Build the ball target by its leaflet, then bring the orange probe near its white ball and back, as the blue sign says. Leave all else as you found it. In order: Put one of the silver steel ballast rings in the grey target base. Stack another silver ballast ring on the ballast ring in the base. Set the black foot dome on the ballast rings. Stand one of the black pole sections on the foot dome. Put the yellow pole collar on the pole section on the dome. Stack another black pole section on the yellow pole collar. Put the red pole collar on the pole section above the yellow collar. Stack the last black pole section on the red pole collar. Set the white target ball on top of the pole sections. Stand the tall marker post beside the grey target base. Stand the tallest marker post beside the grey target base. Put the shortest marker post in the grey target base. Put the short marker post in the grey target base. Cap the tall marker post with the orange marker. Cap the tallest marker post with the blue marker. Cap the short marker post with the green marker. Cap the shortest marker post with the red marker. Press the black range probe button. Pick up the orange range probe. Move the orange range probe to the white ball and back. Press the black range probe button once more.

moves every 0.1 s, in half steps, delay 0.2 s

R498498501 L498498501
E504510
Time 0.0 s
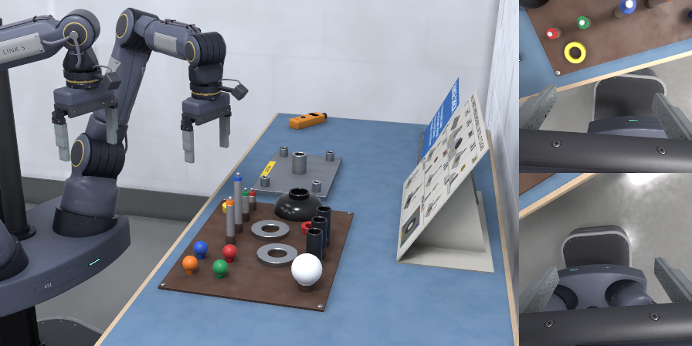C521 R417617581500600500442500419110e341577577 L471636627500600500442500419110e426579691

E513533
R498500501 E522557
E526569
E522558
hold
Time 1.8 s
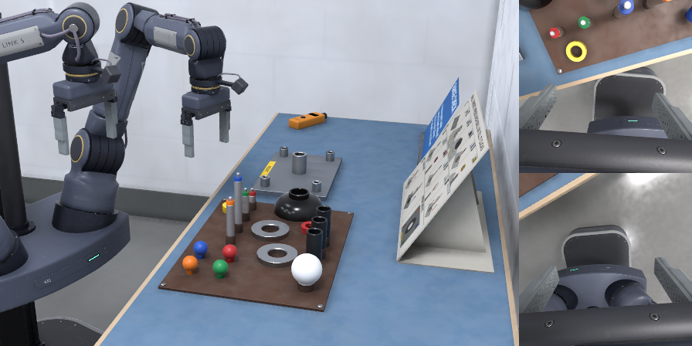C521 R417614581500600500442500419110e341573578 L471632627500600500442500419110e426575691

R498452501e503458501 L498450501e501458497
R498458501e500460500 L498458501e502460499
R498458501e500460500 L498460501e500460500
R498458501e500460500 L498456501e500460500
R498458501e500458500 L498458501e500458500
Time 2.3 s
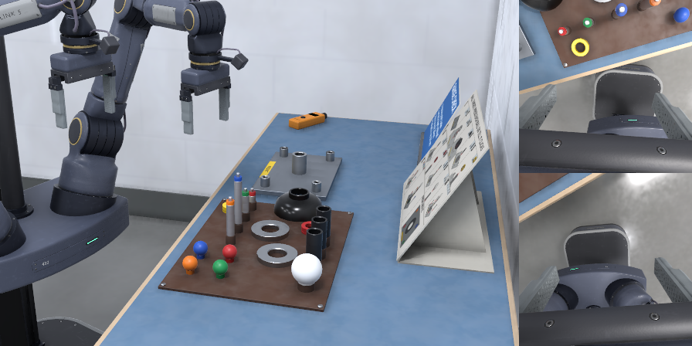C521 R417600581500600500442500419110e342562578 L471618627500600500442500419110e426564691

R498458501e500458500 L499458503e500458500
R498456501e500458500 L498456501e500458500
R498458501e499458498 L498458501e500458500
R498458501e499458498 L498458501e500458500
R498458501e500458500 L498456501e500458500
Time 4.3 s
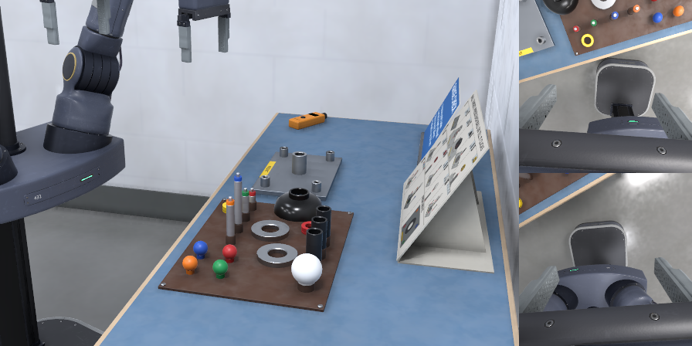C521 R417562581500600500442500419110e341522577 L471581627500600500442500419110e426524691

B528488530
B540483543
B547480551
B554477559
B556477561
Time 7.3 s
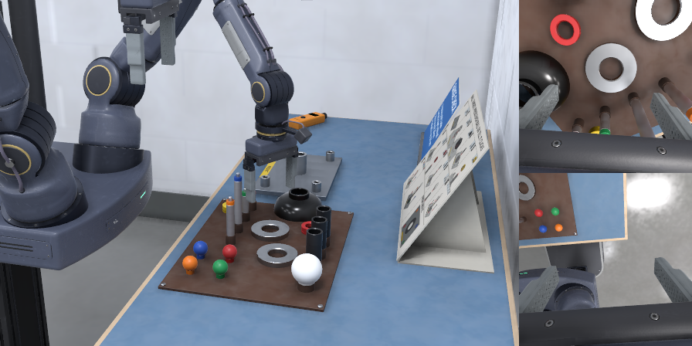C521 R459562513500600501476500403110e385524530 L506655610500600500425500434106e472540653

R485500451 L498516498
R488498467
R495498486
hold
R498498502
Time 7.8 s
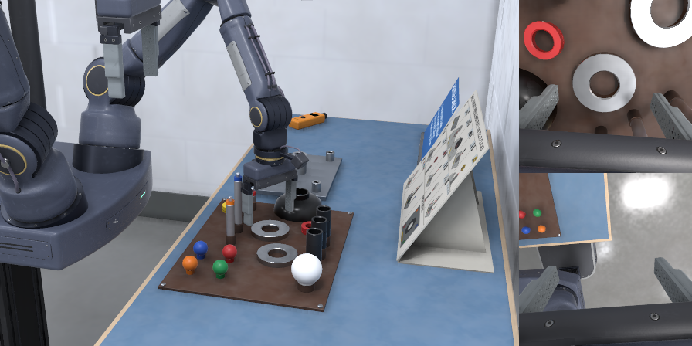C521 R455562498500600500476500403110e386524530 L505665608500600500422500437106e477545648

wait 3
L498498502
R498496504
L498498502
hold
hold
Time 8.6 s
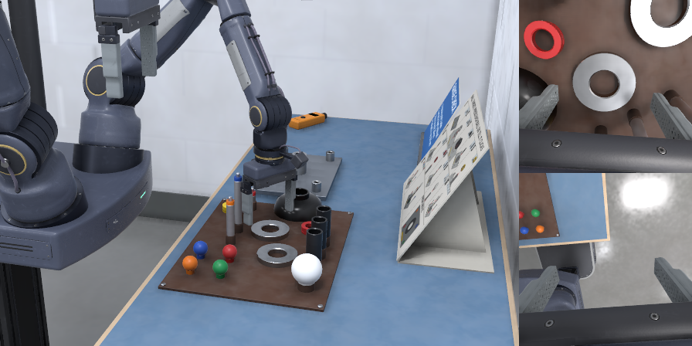C521 R455562497500600500476500403110e387524530 L505665608500600500422500437106e477545648

L498506502
L500516502
L502530500
L502540500
L500534502
L500522502
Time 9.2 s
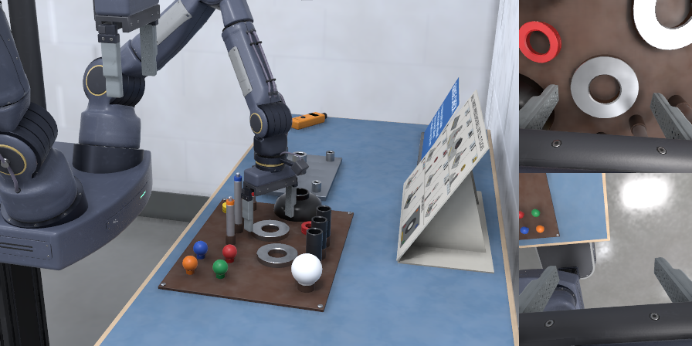C521 R455562497500600500476500403110e387524530 L506670608500600500422500437106e479547647

hold
hold
L498498502500500498466
hold
hold
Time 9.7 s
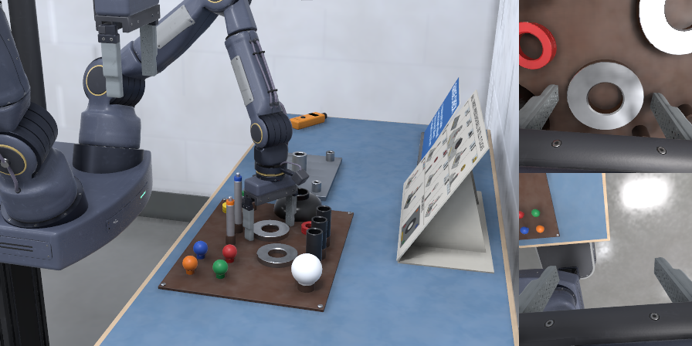C521 R455562497500600500476500403110e386524530 L506674608500600500422500437106e481550645

hold
hold
hold
hold
L500488500
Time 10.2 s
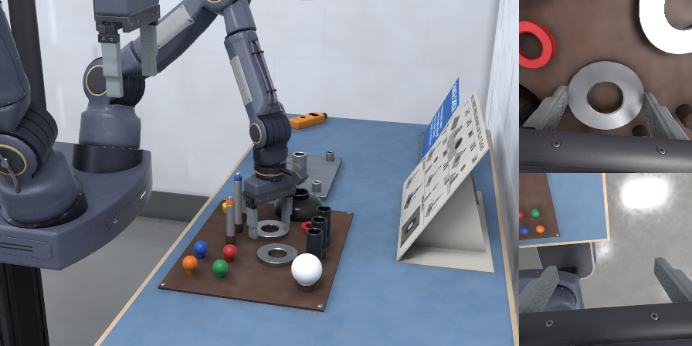C521 R455562497500600500476500403110e387524530 L506674608501600500422500437083e481550644

L500476502
L508458506
L513450511
L517458513500498500500
L515472513
L509486509
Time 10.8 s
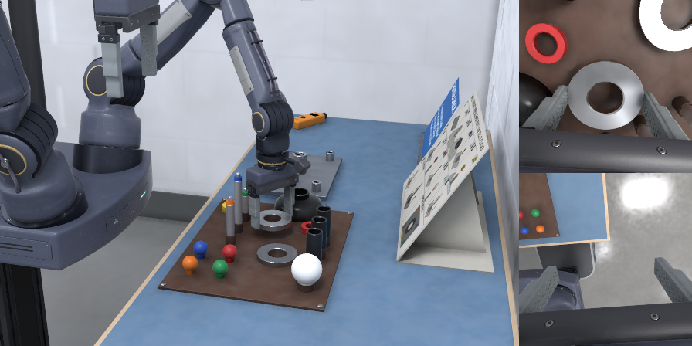C521 R455562497500600500476500403110e386524530 L507667609500600500422500437083e478546648

hold
L498496500
hold
L498494502
L499490510
L503482520
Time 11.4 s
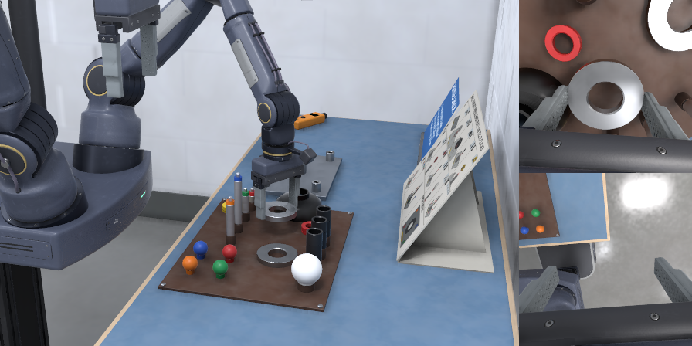C521 R455562497500600500476500403110e386524530 L510663611500600500423500436083e477545650

L507470543
L510464563
L513468583500498500500
L516478593500496500500
L516486601500496500500
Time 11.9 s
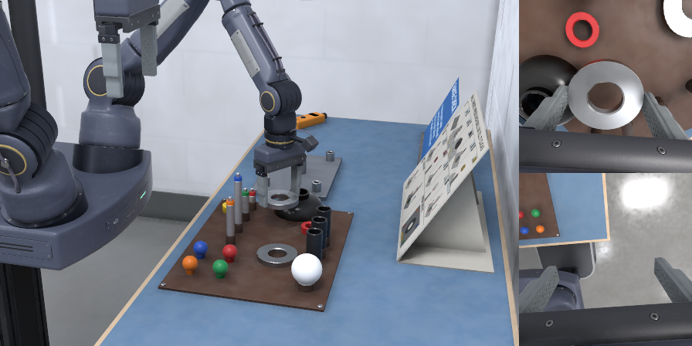C521 R455562497500600500476500403110e386524530 L511658619500600500423500436083e474542658

L516490599500496500500
L516492601500494500500
L516490599500494500500
L518490603502494500500
L518488599502494500500
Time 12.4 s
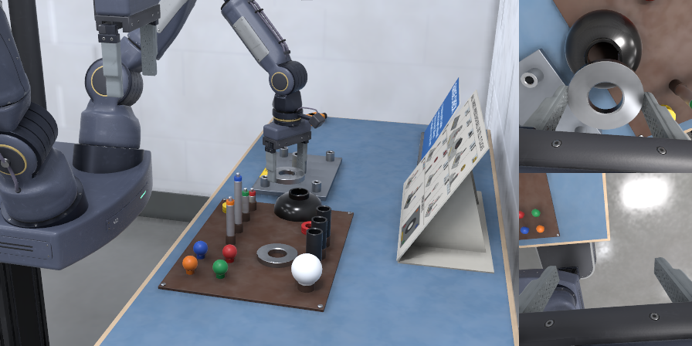C521 R455562497500600500476500403110e387524530 L516655645500600499426500433083e469540673

L518488599500494500500
L516488601500496500500
L516492599500496498500
L518494595
L515500583
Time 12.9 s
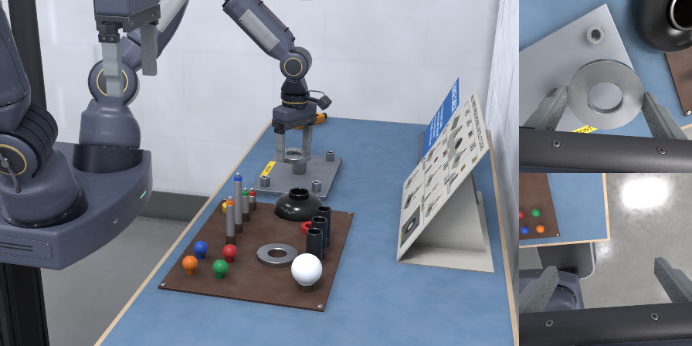C521 R455562497500600500476500403110e387524530 L521653670500600499429499430083e465541684

L510508565502498500500
L506512540
L503512516
L500506504
hold
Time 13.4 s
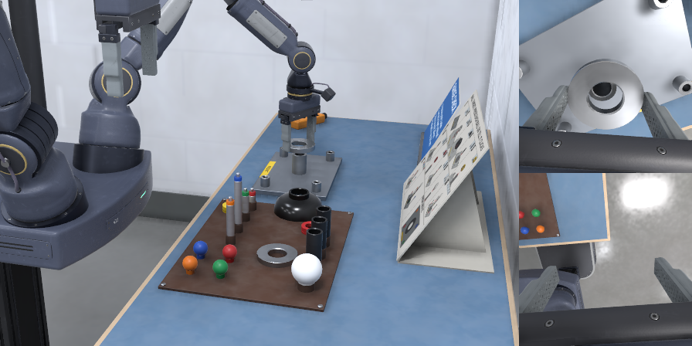C521 R455562498500600500476500403110e387524530 L525655693500600500430500428083e466545691

L498496500
hold
L498498500
L500504498
L500510498
L500514500
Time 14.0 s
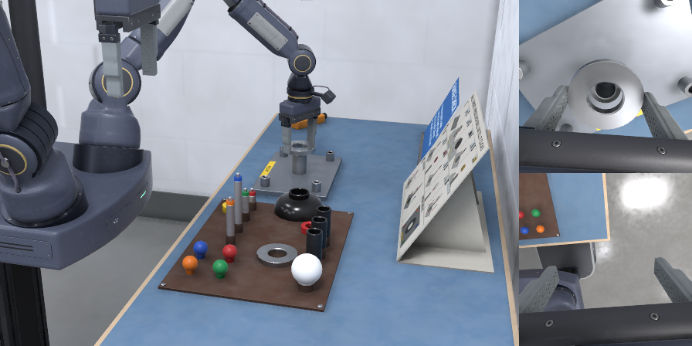C521 R455562498500600500476500403110e387524530 L526656693500600500430500428083e467545691

L498518500
L498520500
L498524500
L498524500
L498526500498500500500
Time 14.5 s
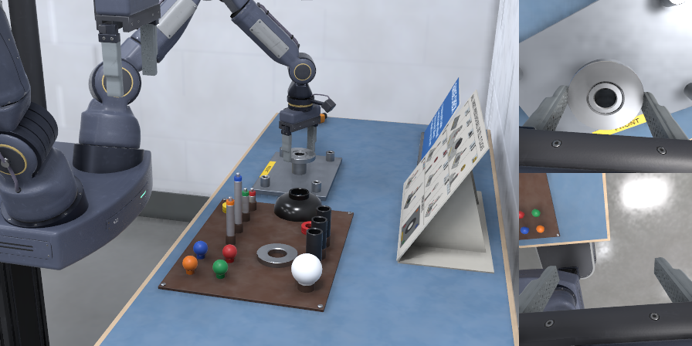C521 R455562498500600500476500403110e387524530 L526662693500600500430500428083e469548691

L498528500
L498528498
L498522500e512518507
L500516500500500500523e508514506
Le504506502
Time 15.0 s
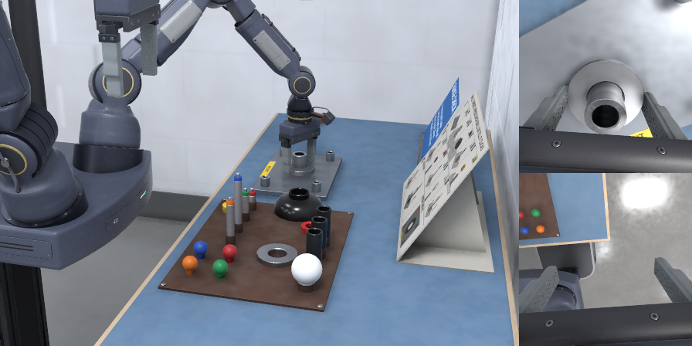C521 R455562498500600500476500403110e387524530 L526671693500600500430500428083e473553692

hold
hold
R498500500
hold
hold
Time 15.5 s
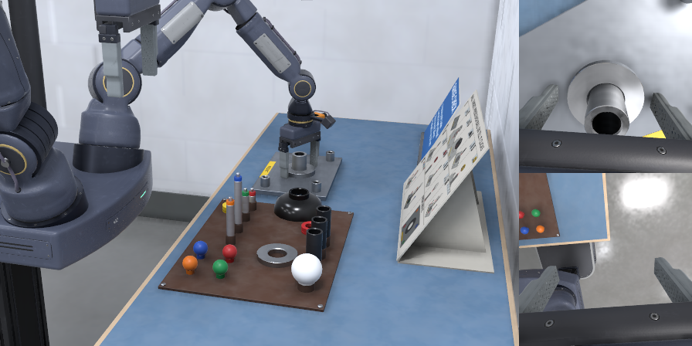C521 R455562498500600500476500403110e387524530 L526672693500600500431500428106e474555693

hold
hold
L496498498
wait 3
L498486500
L498470500
L498450498
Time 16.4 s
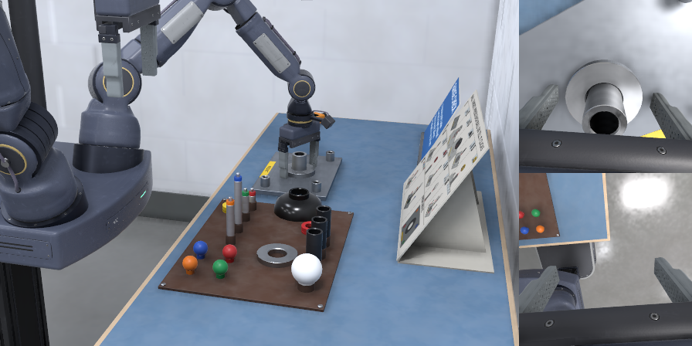C521 R455562498500600500476500403110e387524530 L526672693500600500430499428106e474554693

L496438492
L496436470
L491446445
L489458421
L486468403
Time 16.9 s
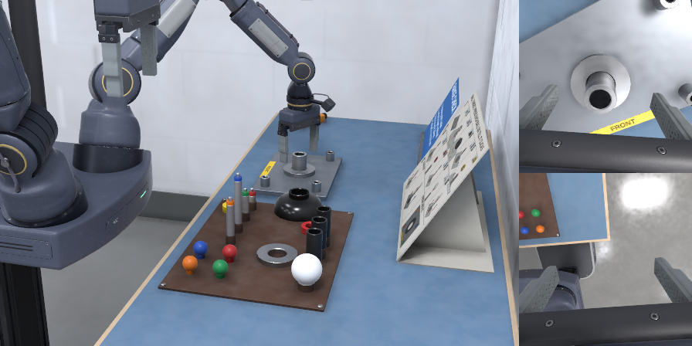C521 R455562498500600500476500403110e387524530 L525659690500600499430500428106e468547691

L484480393
L484490393
L484498393
L482502393500500500500
L483504391
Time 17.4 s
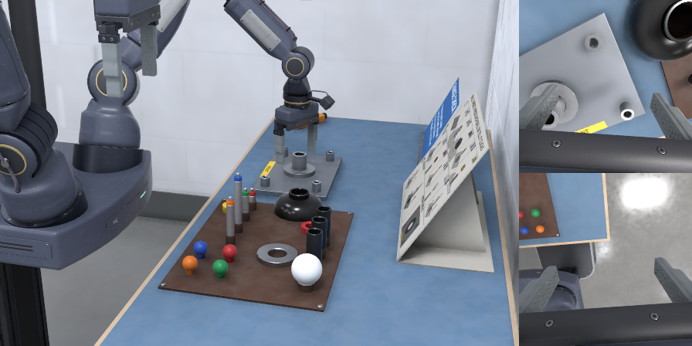C521 R455562497500600500476500403110e387524530 L522652664500600500431500428106e467540681

L483508391
L483512391
L482514393
L482516393
L482516395
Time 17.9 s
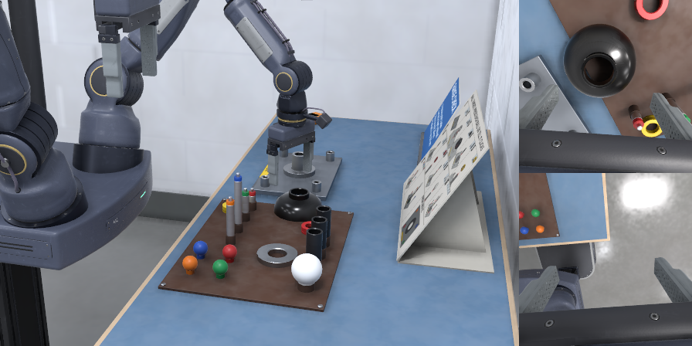C521 R455562497500600500476500403110e387524530 L518654635500600500431500428106e472540666

L482518395
L482520395498498500500
L482522395e518528433
L482522395
L484520403
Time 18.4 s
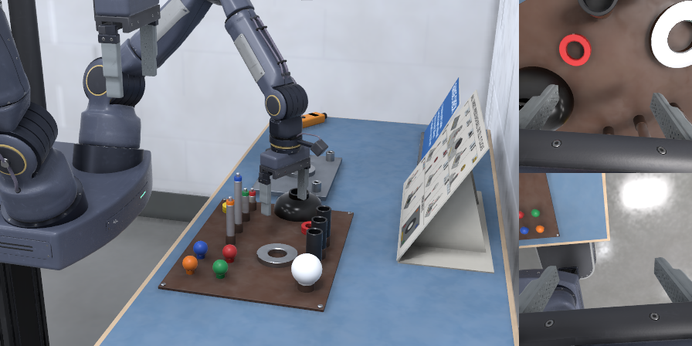C521 R455562497500600500476500403110e386524530 L514659609500600500431500428106e477545647

L487516417
L490510435
L492506463
L495502484
hold
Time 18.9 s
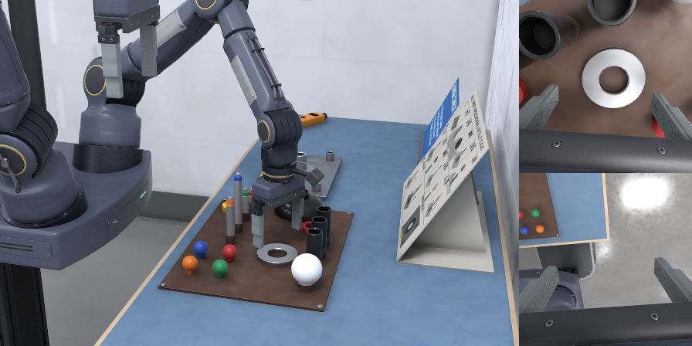C521 R455562497500600500476500403110e386524530 L509665582500600500431500427106e479552630

L500498502
hold
hold
hold
L500498504
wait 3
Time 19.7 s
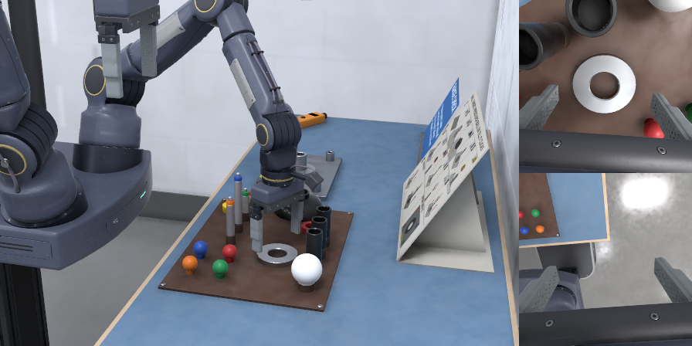C521 R455562497500600500476500403110e386524530 L509665579500600500431500427106e479553629

L500508502
L500516502
L500528504
L498538504
L498534502
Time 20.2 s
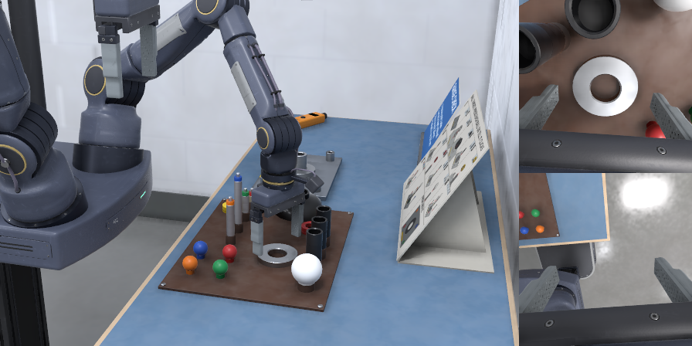C521 R455562497500600500476500403110e386524530 L509667579500600500431500427106e479554628

L500520502
L500508502
hold
hold
L498498502500500500466
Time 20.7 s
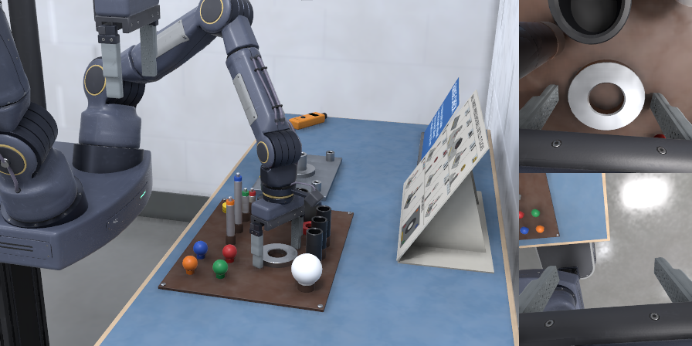C521 R455562497500600500476500403110e386524530 L509674580500600500431500427106e481558626

hold
hold
hold
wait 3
L500488502
L500474504
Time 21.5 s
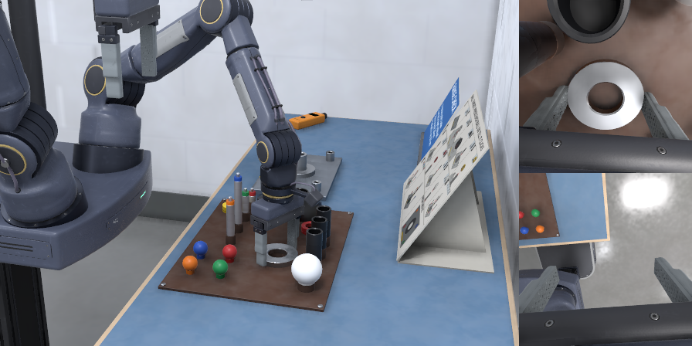C521 R455562497500600500476500403110e386524530 L509674580500600500431500427083e481558626

L501460514
L502454526
L502464532
L502478528
L501490518
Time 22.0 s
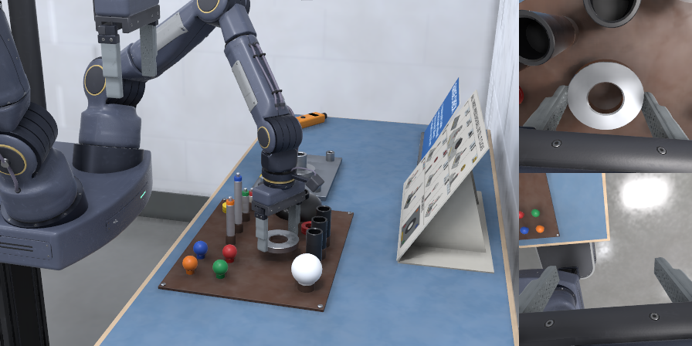C521 R455562497500600500476500403110e386524530 L510667583500600500431500427083e480554630

hold
hold
hold
hold
L501494512
L502490528
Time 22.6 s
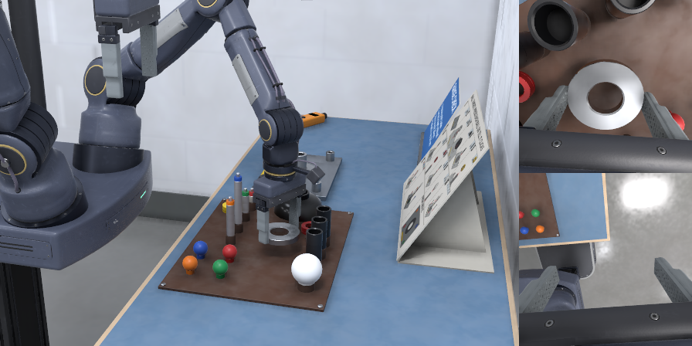C521 R455562497500600500476500403110e386524530 L510665586500600500431500427083e479551633

L505486550
L510480571
L511476589
L512474595
L512474601
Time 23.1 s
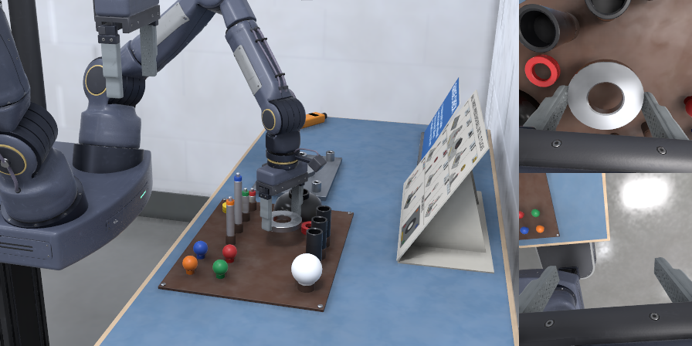C521 R455562497500600500476500403110e386524530 L512662599500600500431500427083e478548641

L512474599
L514474603
L512478599
L512480601
L512480599
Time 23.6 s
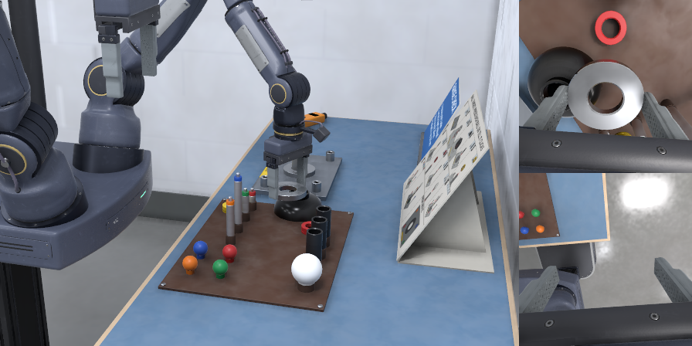C521 R455562497500600500476500403110e386524530 L516656626500600499431499427083e474542659

L512482599
L514484603
L514486601
L514488603
L512490603
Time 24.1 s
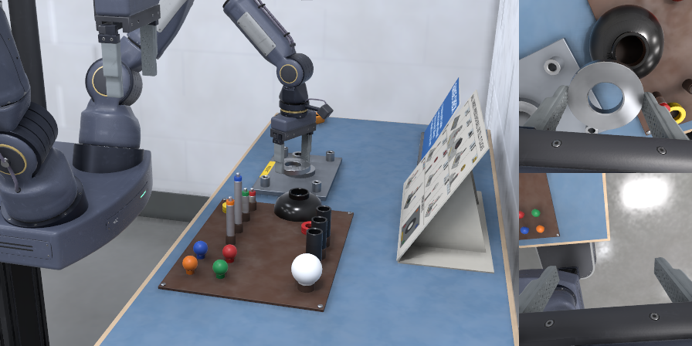C521 R455562497500600500476500403110e386524530 L520652653500600499431499427083e468539675

L512492601
L514498601502500498500
L512502597
L511508589
L508514569
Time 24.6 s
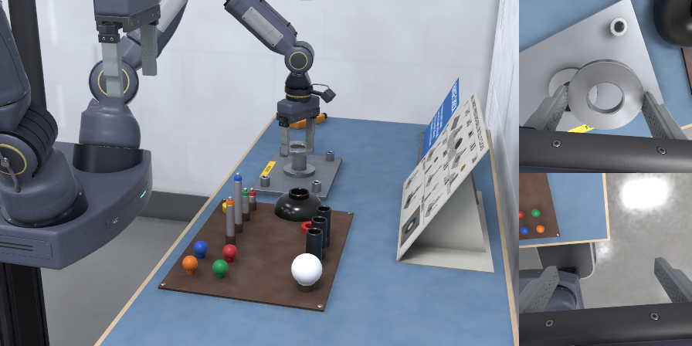C521 R455562498500600500476500403110e386524530 L524651677500600500431500427083e465541685

L503518542
L501516518
L500508504
hold
hold
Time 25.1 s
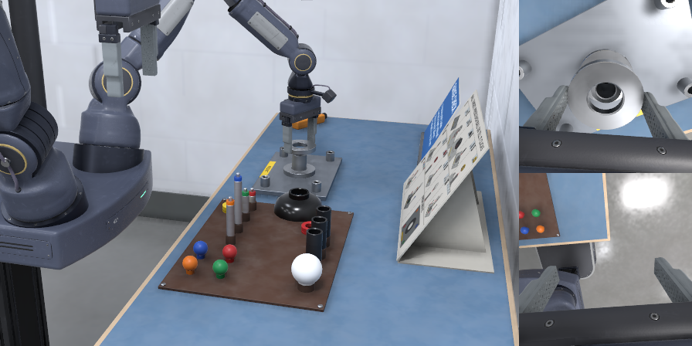C521 R455562498500600500476500403110e387524530 L526656693500600500431500428083e467545691

hold
hold
L498494498
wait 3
L498504498
L498512498
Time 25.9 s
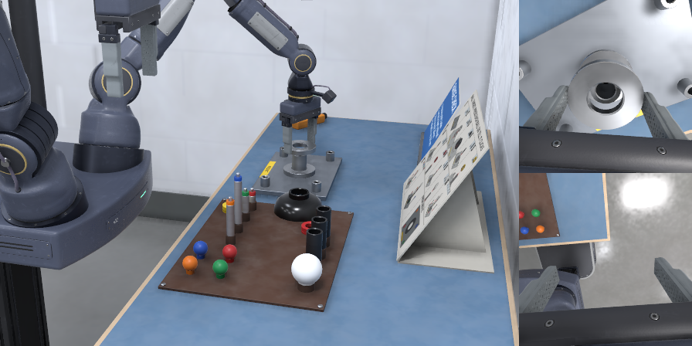C521 R455562498500600500476500403110e386524530 L526656693500600500431500427083e467545691

L498516498
L498518500
L498524500
L498528500
L498532498e515524511
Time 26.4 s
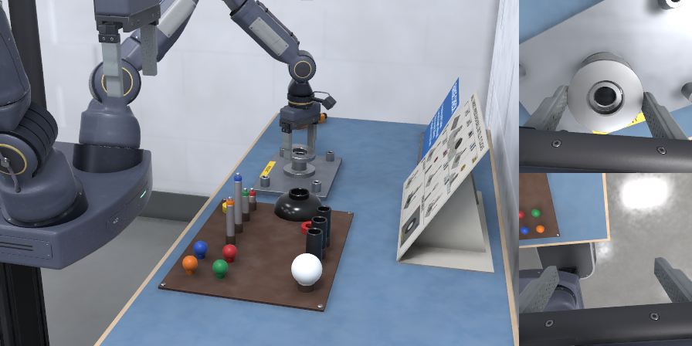C521 R455562498500600500476500403110e387524530 L526661693500600500431501427083e469547691

L498544498
L498530498
L498516496500500500524
hold
hold
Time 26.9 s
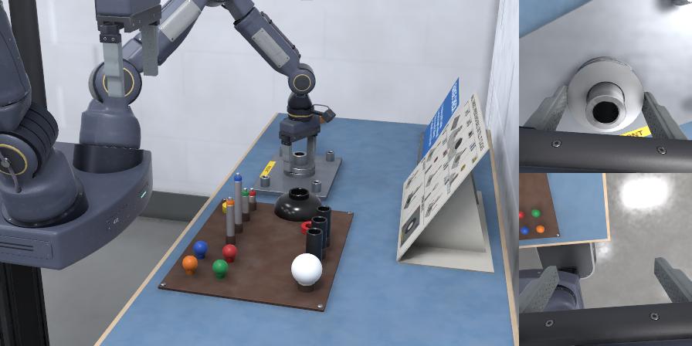C521 R455562498500600500476500403110e387524530 L526669693500600500431500427082e472552693

hold
hold
hold
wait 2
L498498502
hold
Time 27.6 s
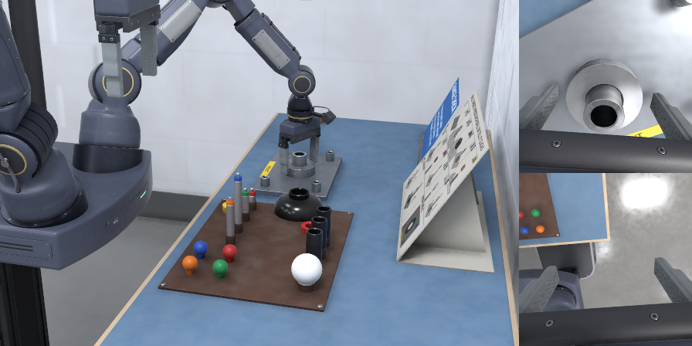C521 R455562498500600500476500403110e387524530 L526669693500600500431500427106e473553693

hold
hold
L498488500
L498472500
L498456496
L497444486500500500466
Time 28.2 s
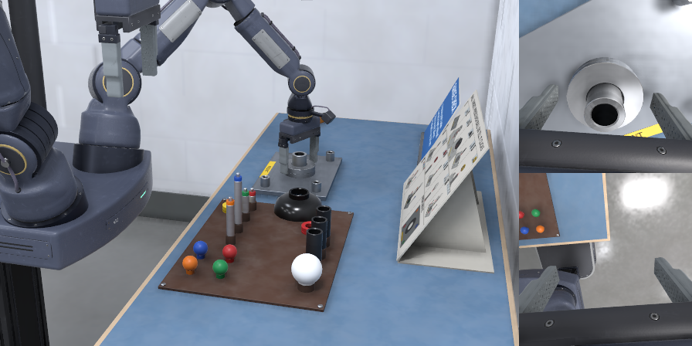C521 R455562498500600500476500403110e387524530 L526668693500600500431500427106e473552693

L496442460
L494446434
L493458413
L494472403
L492490397
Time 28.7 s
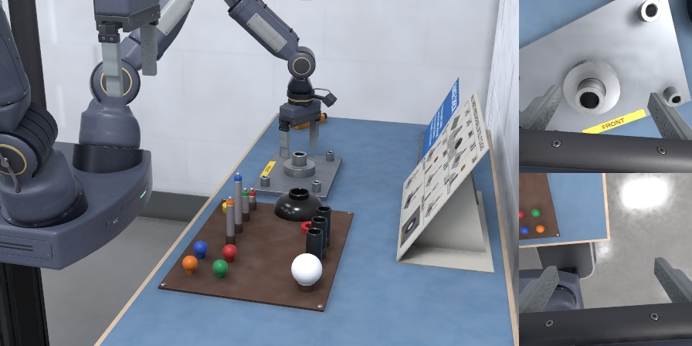C521 R455562498500600500476500403110e387524530 L525655685500600500431500427093e467544688

L492504397
L492512393
L492516395
L494512403
L493508413
